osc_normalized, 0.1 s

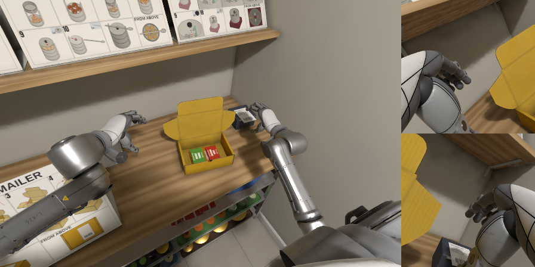R 614 -488 166, 72 4 -69, 69 -19 70, 84, tips 10 1 134, 25 101 136, 6 102 135, -11 102 131. L 604 -10 267, 33 -38 -87, -79 39 -47, 84, tips 10 -1 134, 25 -101 136, 7 -101 135, -11 -102 131. Base. Head -23 45. Camera 130 -33 700, 65 -28 -71, -39 -92 0

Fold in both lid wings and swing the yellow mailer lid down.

[0.000, 0.000, 0.000, 0.000, 0.000, 0.000, -0.62, 0.000, 0.000, 0.000, 0.000, 0.000, 0.000, 0.000, 0.000, 0.000, 0.000, 0.000, 0.000, 0.082, -0.034, -0.089, -0.023, -0.063, 0.082, -0.62, 0.000, 0.000, 0.000, 0.000, 0.000, 0.000, 0.000, 0.000, 0.000, 0.000, 0.000, 0.000, 0.000, 0.000, 0.000, 0.000, 0.000]
